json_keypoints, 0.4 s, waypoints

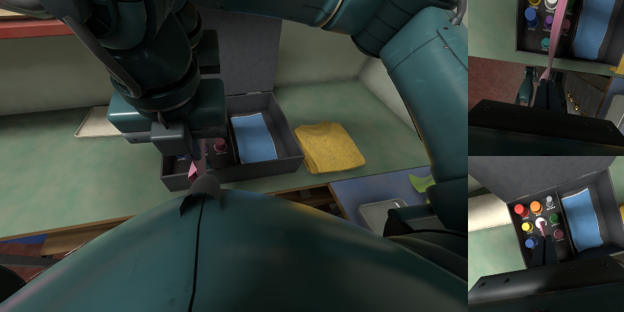R 446 25 236, 38 -2 -92, -4 -100 1, 2. L 270 33 238, 15 -1 -99, -5 -100 0, 2. Base. Head -8 55. Camera 101 -10 458, 57 -8 -82, -14 -99 0
{"right": {"points": [400.6, 27.8, 347.0, 447.0, 35.8, 236.0, 446.0, 13.9, 236.2]}, "left": {"points": [251.5, 34.0, 356.8, 269.4, 22.0, 238.2, 270.4, 44.0, 238.2]}, "base": [0.0, 0.0, 0.000], "head": [-0.141, 0.959]}

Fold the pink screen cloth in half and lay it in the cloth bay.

{"right": {"points": [412.9, 10.6, 346.8, 459.7, 19.8, 236.0, 458.8, -4.0, 236.2]}, "left": {"points": [263.6, 12.1, 356.8, 281.3, -1.0, 238.2, 282.5, 23.3, 238.2]}, "base": [0.1, -0.2, 0.000], "head": [-0.143, 0.957]}
